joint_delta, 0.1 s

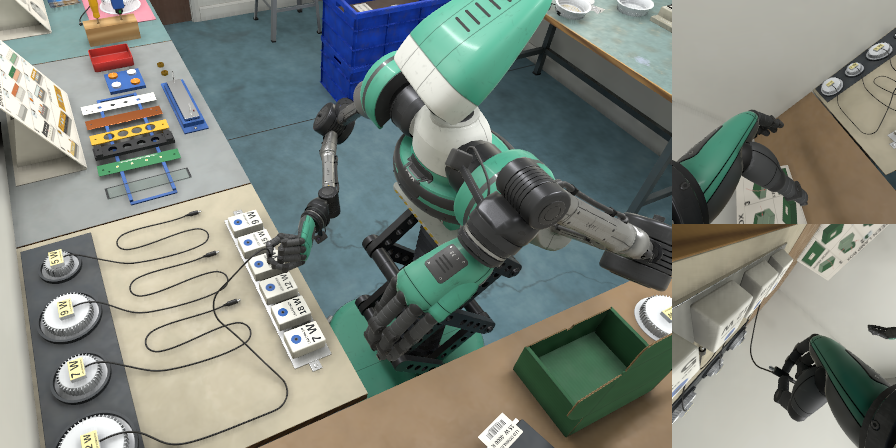R joints 21 45 -57 129 -47 -33 -11, 467 -27 136, 100 -7 0, 7 100 -2, 0, tips 18 37 105, 19 56 108, 6 44 63, -10 43 56, -22 42 51. L joints 13 116 29 86 112 -87 8, 425 441 506, 0 0 -100, -100 0 0, 96, tips 15 12 123, 21 -106 124, 4 -106 125, -13 -107 122, -28 -104 102. Torso joints 245. Base. Camera 709 743 1089, -33 -61 -72, -90 43 5

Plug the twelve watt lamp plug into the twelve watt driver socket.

R478470507461451524533500t503519489i505480484m500500500r500500499l500500500 B500500500
